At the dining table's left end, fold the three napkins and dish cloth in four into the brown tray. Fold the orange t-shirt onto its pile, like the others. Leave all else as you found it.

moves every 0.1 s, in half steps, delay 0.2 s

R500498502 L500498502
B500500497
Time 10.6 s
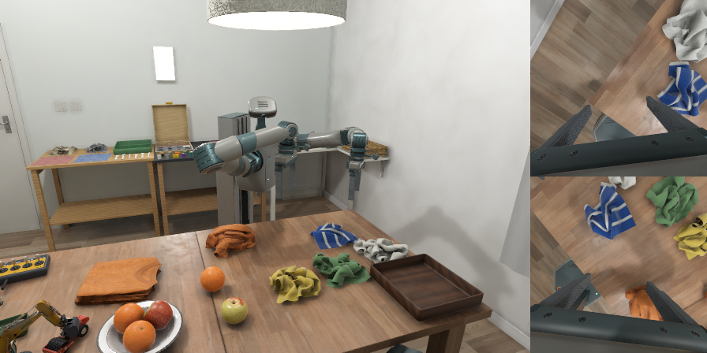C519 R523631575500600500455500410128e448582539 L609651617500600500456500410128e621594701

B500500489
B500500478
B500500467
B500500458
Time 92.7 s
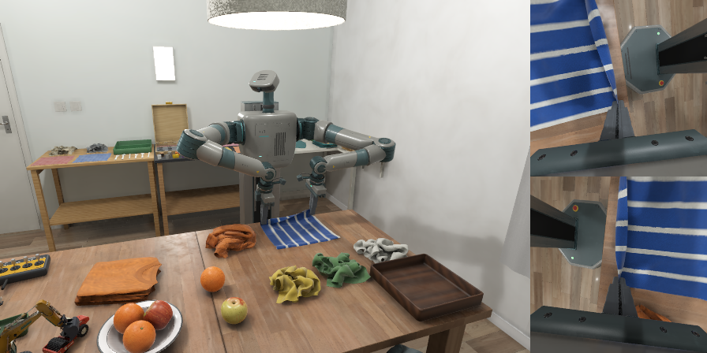C519 R498677597494598520528521406002e428575563 L559677622493598520472479594002e643597632

R497498506502500500500
hold
R500498502 L498498502
hold
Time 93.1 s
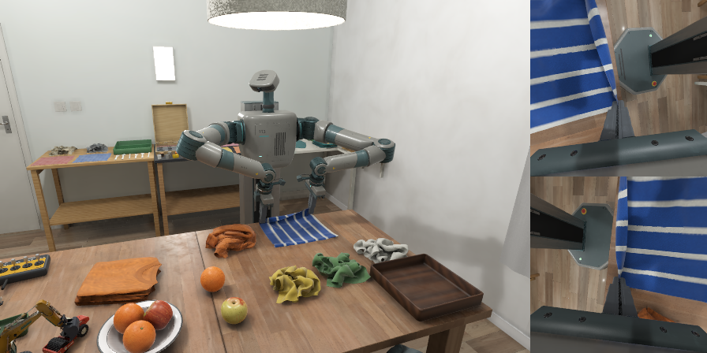C519 R498677598493597523528524407002e428576563 L558677624493597523472476593002e643598632

hold
hold
R500498500
hold
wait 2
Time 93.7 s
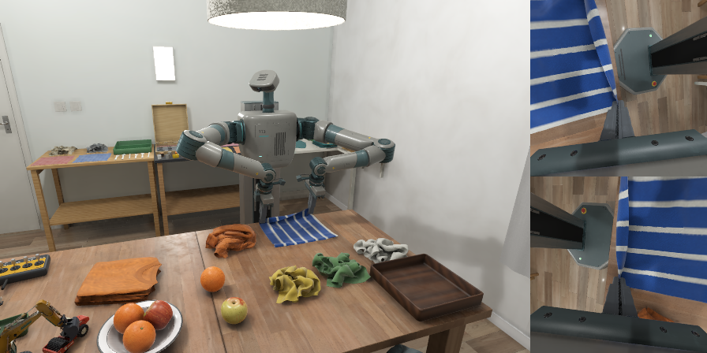C519 R498677598493597523528524407002e428576563 L558677624493597523472476593002e643598631

R506480487494500497500 L508476485494500497500
R512460469486500496500 L514452465488500497500
R517446458482500496500 L518432452483500494500
R517442454480500496500 L518428448483500494500
R518442452483500494500 L518428446481500494500
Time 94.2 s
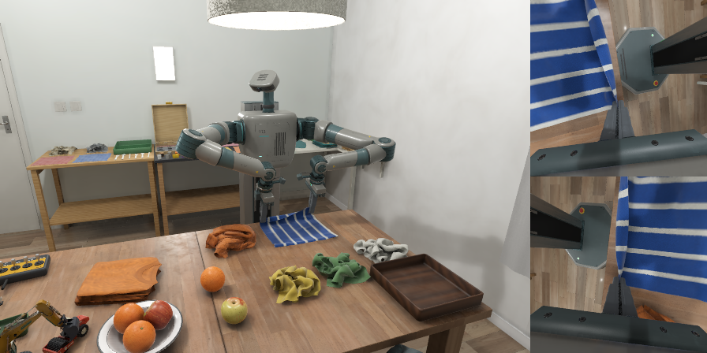C519 R499673595495598518529519406002e428571563 L560672620494598519471480594002e644592631

R518442450481500494500e495454508 L518430444481500494500
R518442448481500494500e497452510 L518430444481500494500
R518440448480500496500 L518432444483500494500
R516440449486500496500 L518432444489500495500
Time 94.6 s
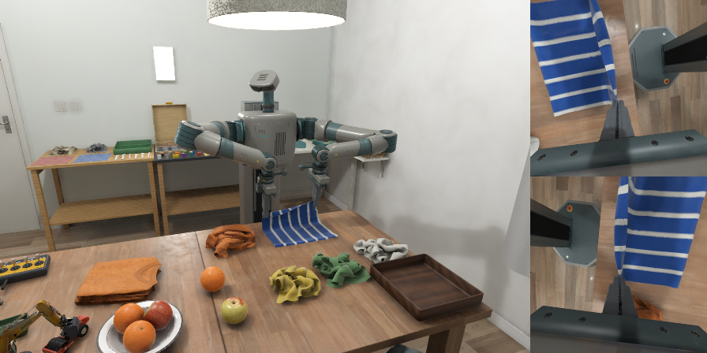C519 R502663586498600507529507405002e427563565 L563660610498600507471492595002e645583631

R516438449 L518430444
R516438449 L517428442e494452497
R516436449 L517428442e496452500
R516434449 L519428442498500500500
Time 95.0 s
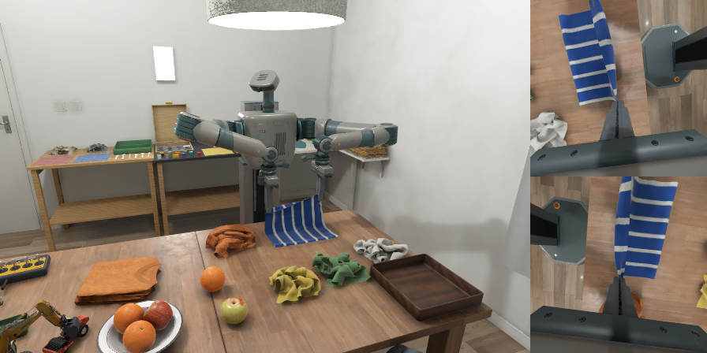C519 R505653577500600500529500404002e426556567 L566648600500600501471499596002e644575631

R516434449 L519430442
R516436447 L519432440
R516436447 L519432440
R516438445e516476504 L519436440
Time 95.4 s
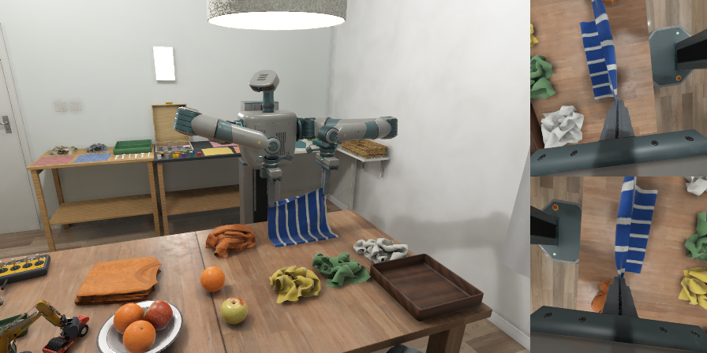C519 R508642567500600500529500404002e426551568 L569636589500600501471499596002e642567631

R516442447e520476504 L519438440
R516446447 L519442442
R518448448 L519446442
R518452448 L517450442
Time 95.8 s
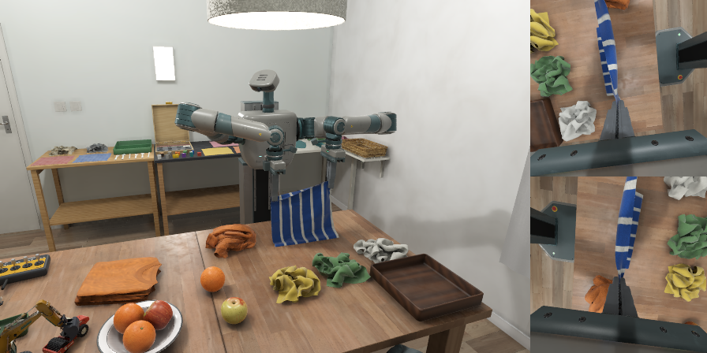C519 R511630556500600500529500404002e428547569 L573623576500600501471499596002e639563629

R518454446 L519454442
R516456445 L519454442
R516458445 L519456442
R516460447e534492498 L519460442e468480478
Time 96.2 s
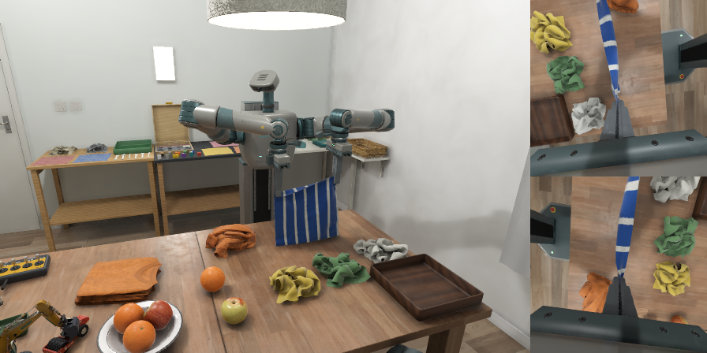C519 R514623547500600500529500404002e432546569 L576616567500600501471499596002e635559626

R516464447e538492498 L516464443
R516470449 L516470447
R515476453 L516476449
R513484455 L515482453
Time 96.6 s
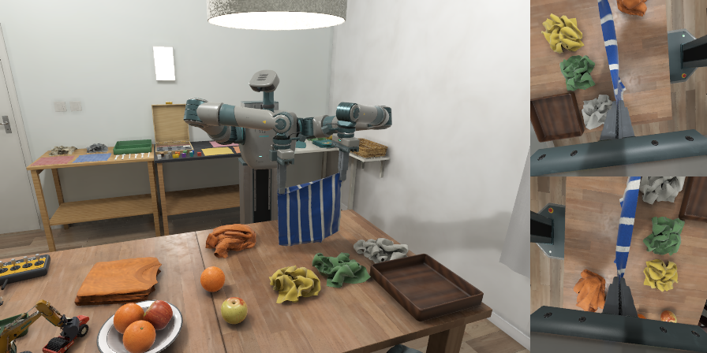C519 R517616538500600500529500404002e438544568 L579609556500600501471499596002e630556622

R513488457 L513488457
R513492459 L513492459
R512492463 L512492461
R512494465 L512492463
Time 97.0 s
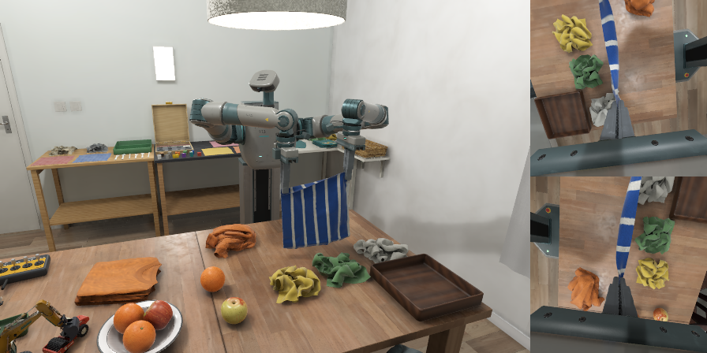C519 R520613528500600500529500404002e443545567 L582607547500600501471499596002e625555618

R510494467e537506496 L510494467
R510496469 L509496471
R509496471 L509496475
L506498483
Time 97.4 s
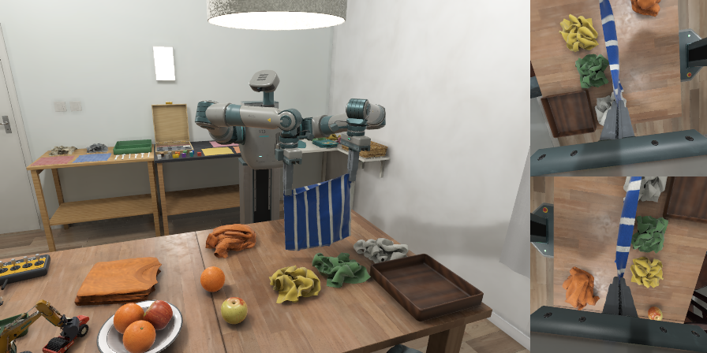C519 R522613522500600500529500404002e449546567 L584606540500600501471499596002e620555615

R503498492 L503498492
hold
hold
hold
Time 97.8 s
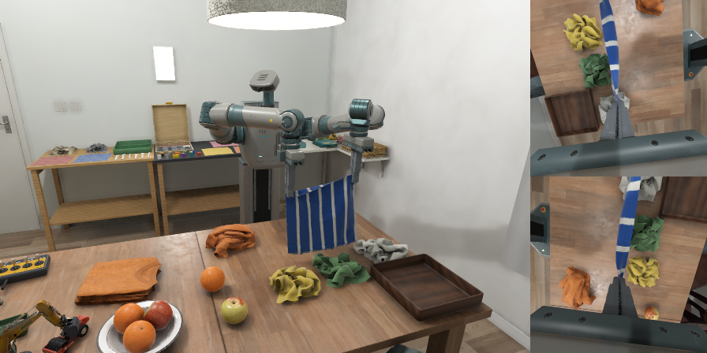C519 R523613519500600500529500404002e451547567 L585606538500600500471500596002e618556614

hold
hold
hold
hold
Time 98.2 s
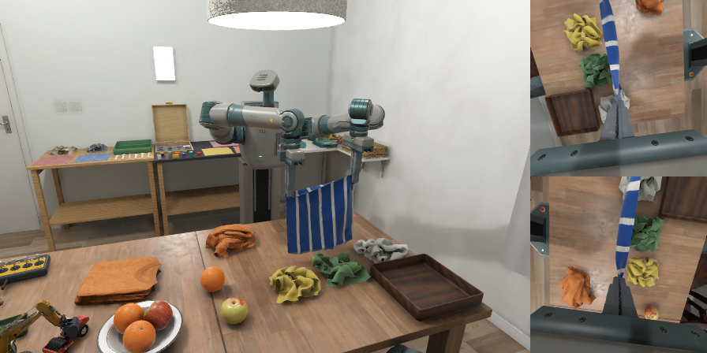C519 R523613519500600500529500404002e451547567 L585606538500600500471500596002e618556614

hold
hold
hold
hold
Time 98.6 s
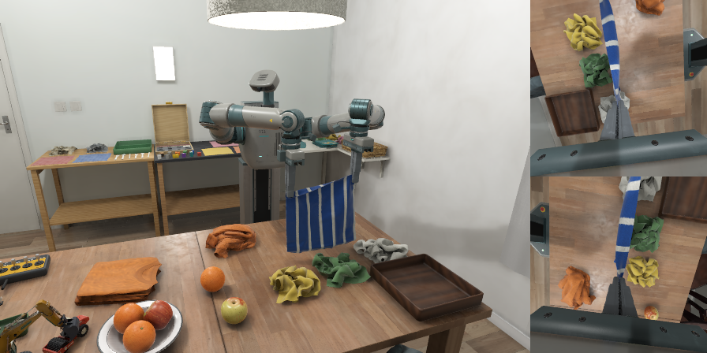C519 R523613519500600500529500404002e451547567 L585606538500600500471500596002e618556614

hold
hold
hold
hold
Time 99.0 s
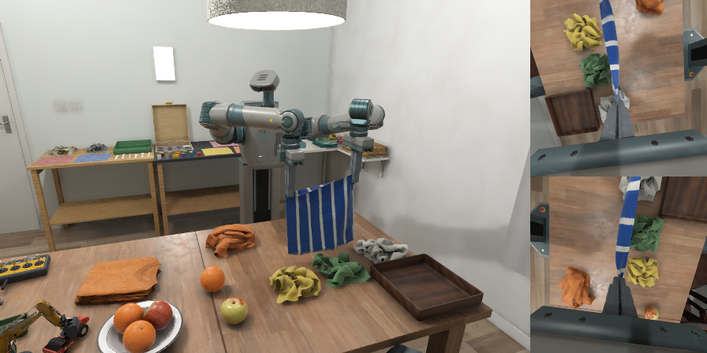C519 R523613519500600500529500404002e451547567 L585606538500600500471500596002e618556614

hold
hold
hold
hold
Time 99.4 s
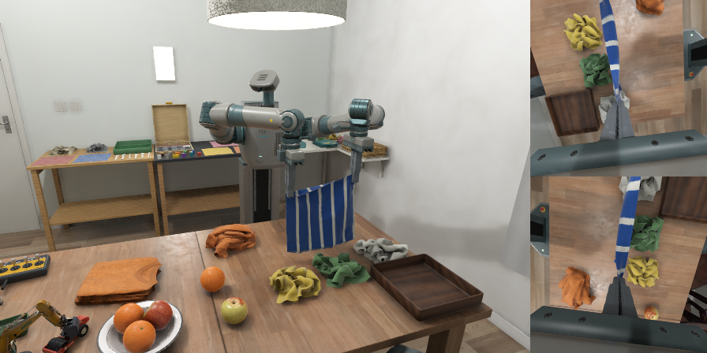C519 R523613519500600500529500404002e451547567 L585606538500600500471500596002e618556614

hold
hold
hold
hold
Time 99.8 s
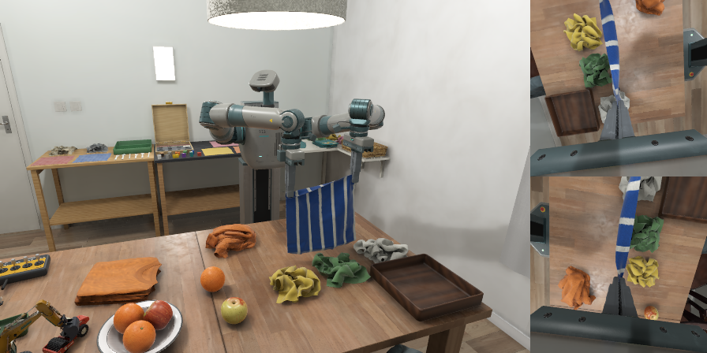C519 R523613519500600500529500404002e451547567 L585606538500600500471500596002e618556614

hold
hold
hold
hold
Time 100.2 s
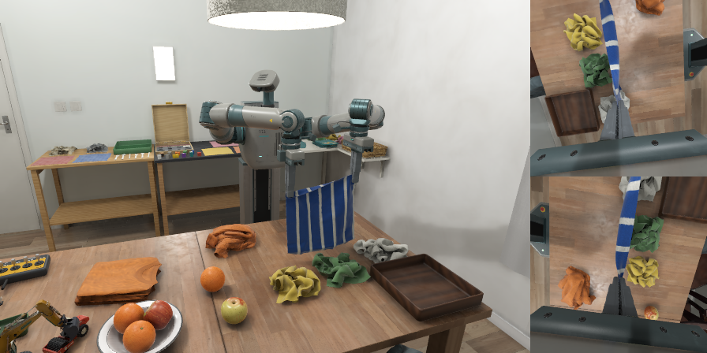C519 R523613519500600500529500404002e451547567 L585606538500600500471500596002e618556614

hold
hold
hold
hold
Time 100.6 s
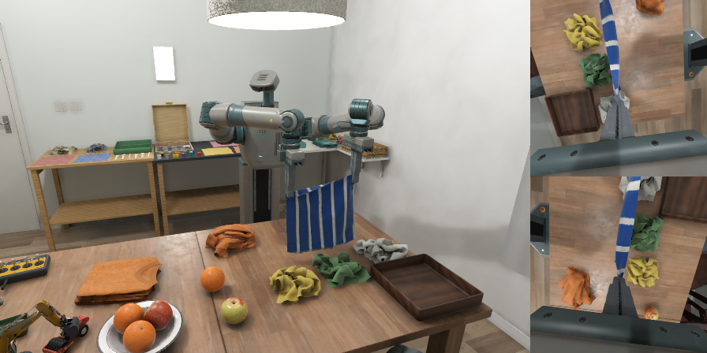C519 R523613519500600500529500404002e451547567 L585606538500600500471500596002e618556614

hold
hold
hold
hold
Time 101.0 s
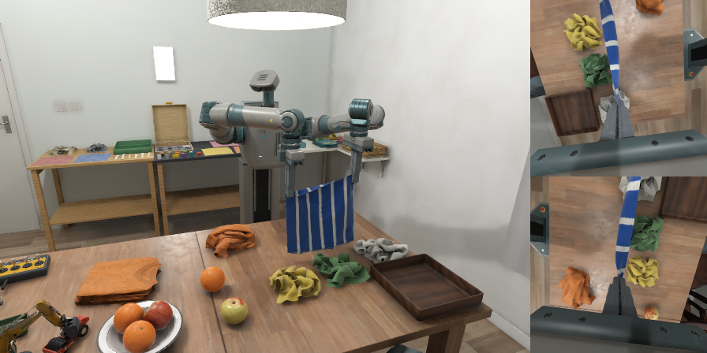C519 R523613519500600500529500404002e451547567 L585606538500600500471500596002e618556614

hold
hold
hold
hold
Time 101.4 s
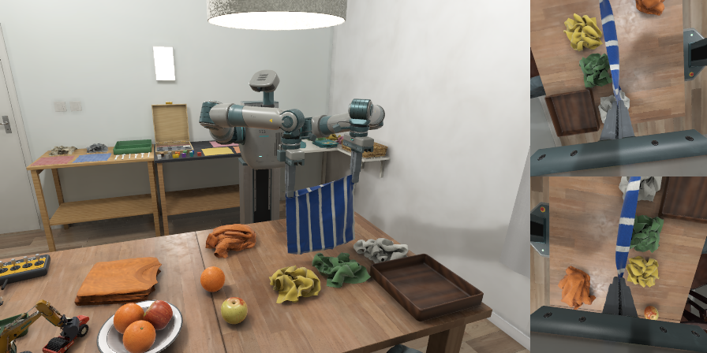C519 R523613519500600500529500404002e451547567 L585606538500600500471500596002e618556614

R494496515 L494496517
R488496531 L490494533e517496512
R485494545 L487494547e526494519
R484494551502502500500 L486492553
R482494554 L484494555500500502500
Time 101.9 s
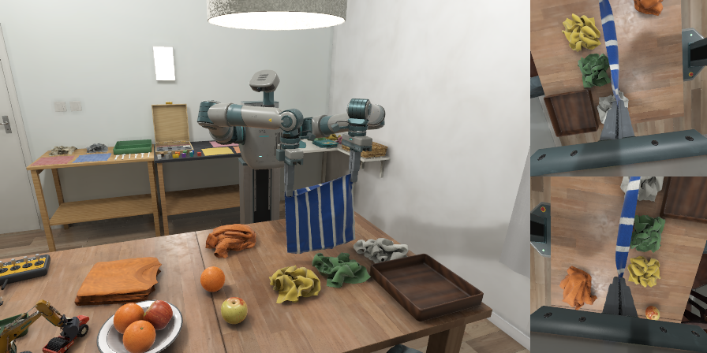C519 R521612524500600499529499404002e447546567 L583605543501600500471500596002e622555617

R482498556 L484496557
R479498562e463488508 L481498562
R478498570e463486510 L478498570
R475496578e458484511 L475498580
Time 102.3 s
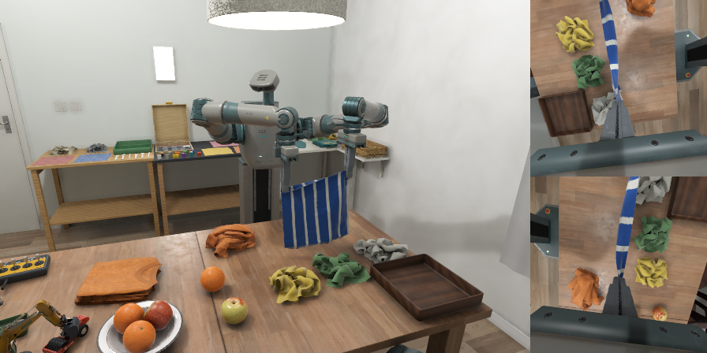C519 R518612533500600500528500404002e440544568 L581605551500600499471500596002e628554621

R474498586e458486511 L472498587
R472498591 L472498591
R469498597 L471498595e529490531
R469498599 L471498599
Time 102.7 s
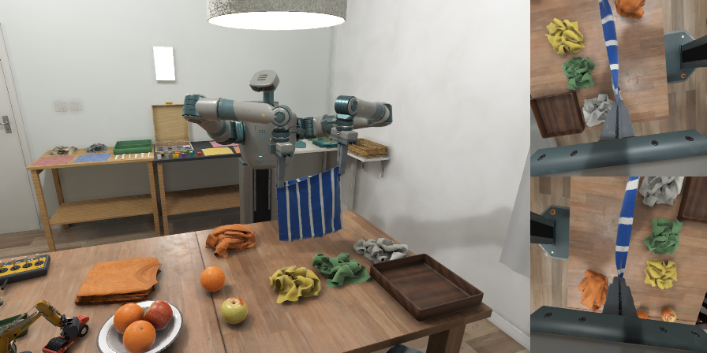C519 R514612547500600500528500404002e432540571 L576605566500600499471501596002e634554627

R468498601 L468498601
R469498599e466486514 L468498601
R469498597e470482517 L471498597
R472498591e474482515 L471498593
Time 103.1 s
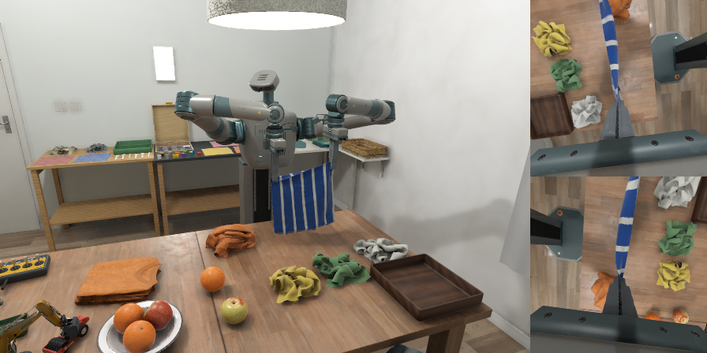C519 R508612566500600500528500404002e424538574 L570605585500600499471501596002e639552632

R474498588e478486514 L472498587
R475498578e483488512 L475498578
R478498570 L478498570
R481498562 L481498562
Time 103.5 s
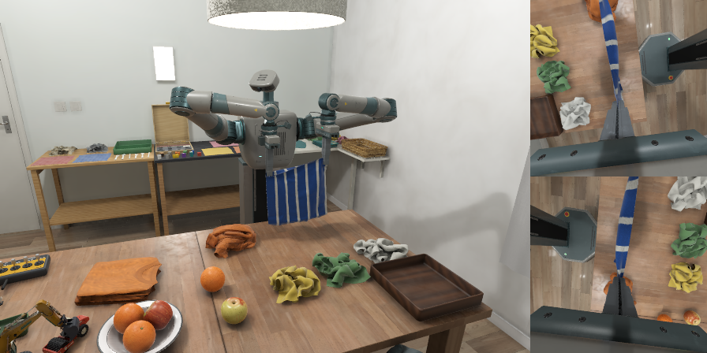C519 R504612580500600500528500404002e420534577 L566605598500600499471501596002e642550636

R482498556 L482498556
R484500555 L484500553
R484500553 L484500553
R484500549 L484500551
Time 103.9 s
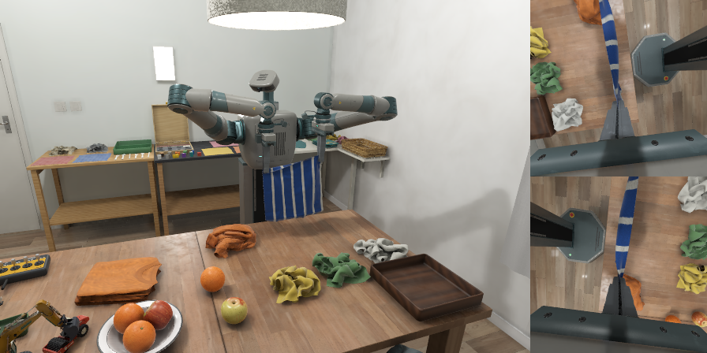C519 R501612590500600500528500404002e418532579 L563605608500600500471500596002e642548638

R485500545e495488508 L487500547
R487500541 L487502541
R488502535 L490502535500500500500
R493502527 L491502525
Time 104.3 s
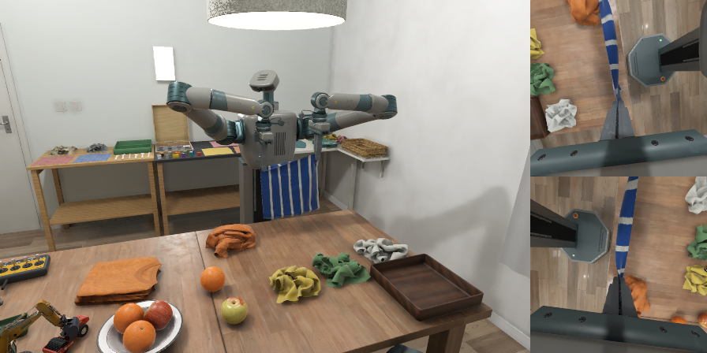C519 R499612598500600500528500404002e417530580 L561605617500600500471500596002e642546639

R494504517 L494502517
R499506506 L497506506
R500512496 L500510496
R504518484 L506518485
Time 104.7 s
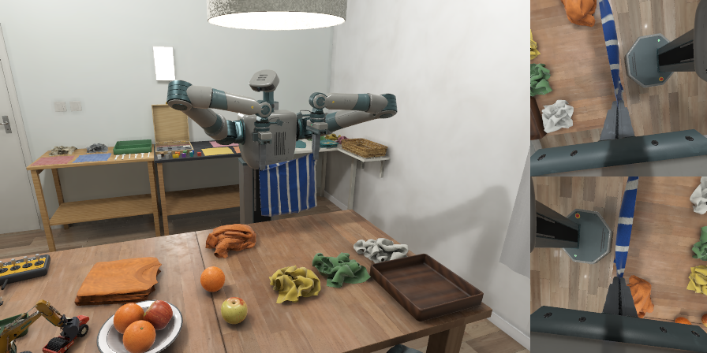C519 R498613601500600501528501404002e417530580 L560606620500600500471500596002e642546639

R507524477 L507522477e505518494
R509526473 L509526473e505520494
R509526471 L509528471
R509524471 L509526471
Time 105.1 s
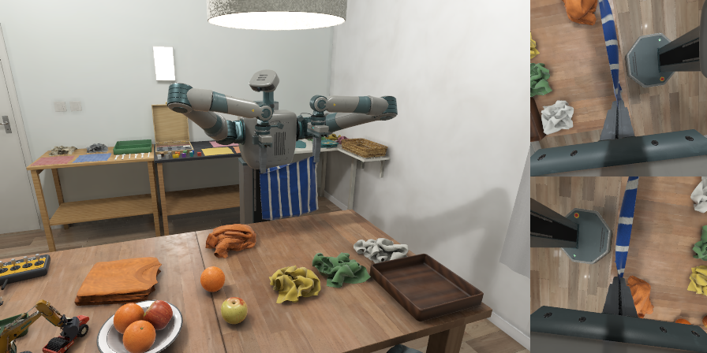C519 R499617597500600501528501404002e418533578 L561610616500600500471500596002e643549638

R509524471 L510524469
R509522471 L510522467
R509522471 L512522467
R510522469 L512522465
